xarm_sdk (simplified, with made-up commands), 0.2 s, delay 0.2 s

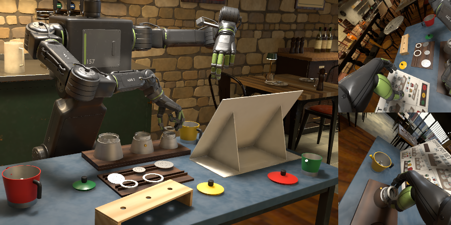R 298 196 95, 2 4 -100, 35 94 4, 39, tips 15 19 125, 24 73 126, 6 73 126, -10 40 65, -21 39 58. L 471 254 332, -1 0 -100, -64 77 1, 63, tips 15 -7 125, 24 -86 125, 7 -86 125, -10 -40 66, -22 -39 60. Base. Camera 1501 -795 567, -75 61 -26, 62 78 6
right.set_servo_cartesian([297.8, 196.0, 95.3, 177.7, 0.4, 159.8])
right.set_gripper_position(347)
right.move_thumb(15.0, 18.7, 124.6)
right.move_index(24.0, 72.8, 125.6)
right.move_middle(6.4, 72.8, 125.7)
right.move_ring(-9.8, 40.0, 64.6)
right.move_little(-21.3, 39.2, 58.4)
left.set_servo_cartesian([470.7, 254.1, 331.6, 179.7, -0.4, -139.9])
left.set_gripper_position(562)
left.move_thumb(14.9, -7.4, 124.6)
left.move_index(23.8, -85.9, 125.5)
left.move_middle(6.6, -85.8, 125.2)
left.move_ring(-9.9, -39.9, 66.5)
left.move_little(-21.5, -39.3, 59.6)
base.move(0.0, 0.0, 0.0)

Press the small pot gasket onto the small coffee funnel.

right.set_servo_cartesian([298.1, 196.2, 92.5, 177.7, 0.4, 160.0])
right.set_gripper_position(324)
right.move_thumb(15.0, 20.1, 124.5)
right.move_index(23.8, 72.0, 125.3)
right.move_middle(6.4, 71.6, 125.4)
right.move_ring(-9.9, 40.5, 64.1)
right.move_little(-20.9, 39.3, 58.1)
left.set_servo_cartesian([470.9, 253.7, 331.8, 179.7, -0.5, -139.9])
left.move_thumb(15.0, -7.2, 124.6)
left.move_index(23.8, -86.5, 125.5)
left.move_middle(6.6, -85.7, 125.3)
left.move_ring(-9.9, -39.9, 66.4)
left.move_little(-20.9, -39.5, 59.1)
base.move(0.0, -0.1, 0.0)
